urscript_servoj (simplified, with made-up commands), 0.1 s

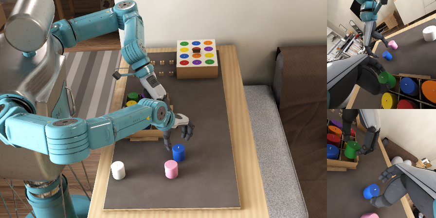R joints 127 41 -123 104 96 -35 17, 557 -135 88, 0 0 -100, 71 70 0, 56, tips 15 11 124, 24 82 125, 7 83 125. L joints 107 28 -92 114 67 -61 47, 487 -2 103, 2 0 -100, -71 71 -2, 35, tips 15 -23 124, 24 -73 126, 7 -73 125. Torso joints 227. Base. Camera 600 -1106 997, -6 78 -62, 100 3 -6
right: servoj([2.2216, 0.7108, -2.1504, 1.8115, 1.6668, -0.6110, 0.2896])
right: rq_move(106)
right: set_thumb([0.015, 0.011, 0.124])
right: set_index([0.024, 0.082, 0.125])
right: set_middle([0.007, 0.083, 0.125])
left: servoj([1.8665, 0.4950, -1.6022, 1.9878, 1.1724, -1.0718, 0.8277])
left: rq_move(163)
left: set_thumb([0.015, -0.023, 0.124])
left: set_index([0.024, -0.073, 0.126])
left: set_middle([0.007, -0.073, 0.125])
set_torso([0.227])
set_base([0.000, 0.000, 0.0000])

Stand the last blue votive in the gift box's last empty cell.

right: servoj([2.1927, 0.7063, -2.1633, 1.8104, 1.6259, -0.5830, 0.3120])
right: rq_move(127)
right: set_thumb([0.015, 0.017, 0.124])
right: set_index([0.024, 0.077, 0.125])
right: set_middle([0.007, 0.077, 0.125])
left: servoj([1.8413, 0.4977, -1.6103, 1.9785, 1.1625, -1.0554, 0.8214])
left: rq_move(202)
left: set_thumb([0.016, -0.032, 0.122])
left: set_index([0.023, -0.069, 0.125])
left: set_middle([0.007, -0.069, 0.124])
set_base([0.000, 0.000, 0.0001])
